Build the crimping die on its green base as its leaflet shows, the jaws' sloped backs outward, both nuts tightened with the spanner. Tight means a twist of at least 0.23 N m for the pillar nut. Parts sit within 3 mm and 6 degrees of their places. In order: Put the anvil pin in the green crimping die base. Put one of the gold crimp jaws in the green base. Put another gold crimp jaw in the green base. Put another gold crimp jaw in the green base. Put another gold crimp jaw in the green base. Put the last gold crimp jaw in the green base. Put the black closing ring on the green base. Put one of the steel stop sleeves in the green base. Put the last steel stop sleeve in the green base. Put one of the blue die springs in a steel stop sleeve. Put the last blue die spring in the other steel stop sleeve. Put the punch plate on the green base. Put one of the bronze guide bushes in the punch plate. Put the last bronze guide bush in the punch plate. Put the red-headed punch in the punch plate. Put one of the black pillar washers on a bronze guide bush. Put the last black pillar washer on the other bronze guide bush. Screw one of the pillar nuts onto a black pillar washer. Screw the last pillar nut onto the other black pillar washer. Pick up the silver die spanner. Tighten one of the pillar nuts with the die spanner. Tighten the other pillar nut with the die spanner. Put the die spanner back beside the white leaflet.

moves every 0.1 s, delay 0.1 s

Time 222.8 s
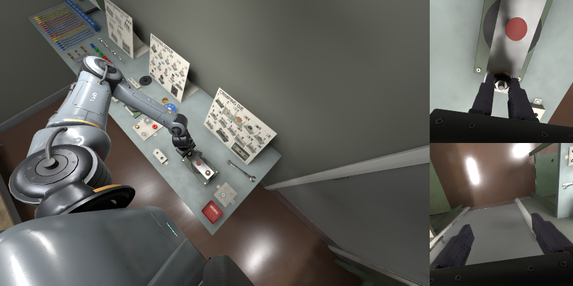C569 R620587180500600500430500572094e562509131 L460710313500600500440500420025e409590338 E545569

L500500500500446500500e496502499
L500500500500446500500
L501499500500446499500
L500500499500446499500
L499500500500446500500
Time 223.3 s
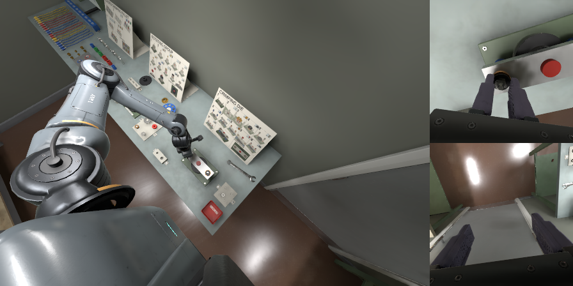C569 R620587180500600500430500572094e562509131 L460709313500600500538500408025e406592337 E545569

L500500501500447500500e498501499
L500500501500447500500
L500500500500446500500
L499500499500446500500
L500500500500446500500
